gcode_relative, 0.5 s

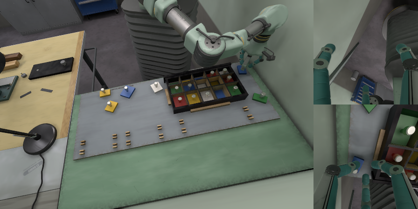R 525 -217 96, 0 -1 -100, -99 -17 0, 30, tips 0 -23 146, 20 12 147, -20 12 146. L 264 158 353, -12 39 -91, 4 -92 -39, 142, tips 0 82 147, 71 -41 147, -71 -41 147. Base. Camera 347 -878 679, -26 45 -85, 93 34 -11

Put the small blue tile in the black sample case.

T1 G91 G1 X6.1 Y33.0 Z-9.0 A0.0 B0.2 C-15.3 S30.5
T2 G91 G1 X0.1 Y0.9 Z-0.1
